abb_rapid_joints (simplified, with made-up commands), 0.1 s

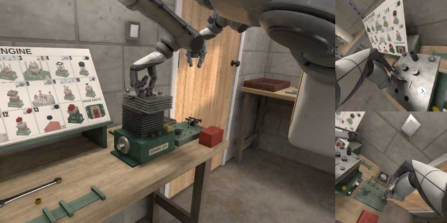R joints 93 81 -87 134 62 -68 82, 592 -249 352, 0 0 -100, 100 -1 0, 12, tips 15 30 134, 16 70 136, 7 47 81, -11 44 71. L joints 102 30 -96 109 80 -98 151, 611 17 255, 0 0 -100, -60 -80 0, 4, tips 16 -34 134, 17 -62 136, 6 -47 80, -11 -43 71. Torso joints 690. Base. Camera 42 512 422, 64 -71 -29, -73 -68 6
T_ROB_R: MoveAbsJ [92.9,81.4,-87.2,134.4,62.3,-67.6,82.5], v10, fine, tool0;
T_ROB_R: g_MoveTo 12.0;
T_ROB_R: Set_thumb [15.2,30.4,134.5];
T_ROB_R: Set_index [16.2,70.2,136.0];
T_ROB_R: Set_middle [7.1,47.0,80.6];
T_ROB_R: Set_ring [-10.8,43.6,71.2];
T_ROB_L: MoveAbsJ [102.2,30.0,-96.3,108.8,79.8,-98.1,151.2], v10, fine, tool0;
T_ROB_L: g_MoveTo 4.4;
T_ROB_L: Set_thumb [15.8,-33.8,134.0];
T_ROB_L: Set_index [17.2,-61.9,135.5];
T_ROB_L: Set_middle [6.5,-46.9,80.2];
T_ROB_L: Set_ring [-10.6,-43.4,71.0];
Set_torso [690.4];
Set_base [0.0,0.0,0.0];

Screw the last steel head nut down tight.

T_ROB_R: MoveAbsJ [93.0,81.4,-87.2,134.5,62.4,-67.7,82.5], v10, fine, tool0;
T_ROB_R: g_MoveTo 11.5;
T_ROB_R: Set_thumb [15.5,30.4,134.5];
T_ROB_R: Set_index [16.1,70.2,136.0];
T_ROB_R: Set_middle [7.1,46.9,80.6];
T_ROB_R: Set_ring [-10.8,43.2,70.7];
T_ROB_L: MoveAbsJ [101.9,35.2,-98.9,116.3,67.8,-89.3,136.6], v300, fine, tool0;
T_ROB_L: g_MoveTo 0.0;
T_ROB_L: Set_thumb [16.8,-40.8,133.0];
T_ROB_L: Set_index [18.2,-55.9,133.5];
T_ROB_L: Set_middle [6.5,-46.9,78.2];
T_ROB_L: Set_ring [-10.6,-43.4,69.0];
